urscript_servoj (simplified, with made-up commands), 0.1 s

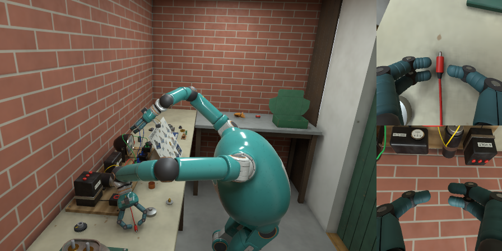R joints 148 49 -92 96 82 -73 -14, 594 -2 328, 74 7 -67, -11 99 -1, 26, tips 0 -22 130, 12 21 131, -12 21 131. L joints 116 59 -109 80 -76 100 56, 490 344 11, -40 42 -81, 90 36 -26, 23, tips 0 20 129, 12 -19 131, -12 -19 131. Torso joints 416. Base. Camera 232 1186 752, 6 -95 -31, -100 -7 4
right: servoj([2.5888, 0.8612, -1.6045, 1.6751, 1.4229, -1.2788, -0.2523])
right: rq_move(203)
right: set_thumb([0.000, -0.022, 0.130])
right: set_index([0.012, 0.021, 0.131])
right: set_middle([-0.012, 0.021, 0.131])
left: servoj([2.0202, 1.0384, -1.9018, 1.3985, -1.3223, 1.7447, 0.9830])
left: rq_move(209)
left: set_thumb([0.000, 0.020, 0.129])
left: set_index([0.012, -0.019, 0.131])
left: set_middle([-0.012, -0.019, 0.131])
set_torso([0.416])
set_base([0.000, 0.000, 0.0000])

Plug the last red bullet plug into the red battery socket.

right: rq_move(204)
right: set_index([0.012, 0.020, 0.131])
right: set_middle([-0.012, 0.022, 0.130])
left: servoj([2.0198, 1.0365, -1.9011, 1.3966, -1.3223, 1.7442, 0.9830])
left: rq_move(213)
left: set_thumb([0.000, 0.018, 0.130])
left: set_index([0.012, -0.017, 0.131])
left: set_middle([-0.012, -0.017, 0.131])
